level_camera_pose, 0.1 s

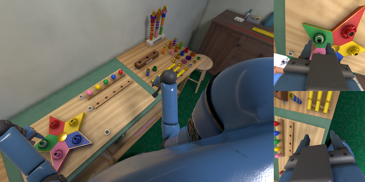R 144 657 474, -2 91 40, 90 20 -39, 72. L -547 722 152, 0 100 0, 58 0 82, 49. Base. Camera 1617, 0 83 56, 100 0 0
R536664368498591540590520461072 L363680288500600500558500582049 B500500500

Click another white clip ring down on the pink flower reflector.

R536664369
